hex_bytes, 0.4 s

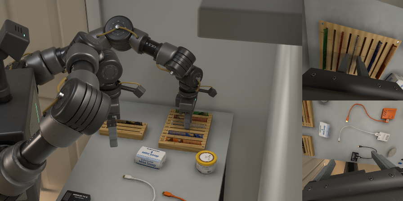R -132 853 1142, 0 100 0, 13 0 -99, 110. L 108 1094 1496, 0 100 0, -23 0 -97, 24. Base. Camera 1992, -1 55 83, 100 3 0

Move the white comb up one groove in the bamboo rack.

800800800800800800000800800800800800800FFF800800800
